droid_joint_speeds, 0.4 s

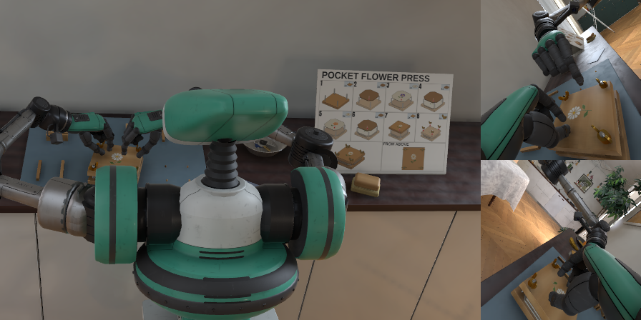R joints 96 16 -81 75 127 -54 -65, 527 155 100, -3 40 -92, -26 88 39, 17, tips 15 25 125, 15 69 126, 6 44 75, -10 40 66, -21 39 59. L joints 98 68 -89 88 146 -55 -77, 577 227 72, 11 -38 -92, -27 88 -40, 0, tips 15 -37 124, 16 -57 125, 6 -44 74, -10 -40 66, -21 -39 59. Torso joints 129. Base. Camera -917 218 1184, 78 -19 -60, -15 -98 12

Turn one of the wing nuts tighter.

[0.05, -0.28, 0.06, -0.41, 0.07, -0.60, -0.61, 0.83, 0.000, 0.000, 0.000, 0.000, 0.000, 0.000, 0.000, 0.000, 0.000, 0.000, 0.000, 0.000, 0.000, 0.000, 0.000, 0.00, 0.00, 0.00, 0.01, 0.00, 0.00, 0.00, 0.99, 0.000, 0.003, 0.002, 0.000, 0.000, 0.000, 0.000, 0.000, 0.000, 0.000, 0.000, 0.000, 0.000, 0.000, 0.000, -0.003, 0.000, 0.000, 0.000]
